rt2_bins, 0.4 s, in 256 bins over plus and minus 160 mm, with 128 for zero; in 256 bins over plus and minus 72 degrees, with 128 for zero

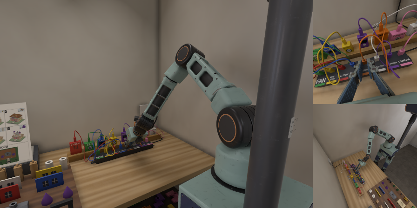R 691 -3 59, 73 -5 -68, -7 -100 0, 16. Camera -192 448 518, 78 -58 -22, -59 -80 0

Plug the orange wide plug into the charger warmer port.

0 133 128 142 128 128 128 255
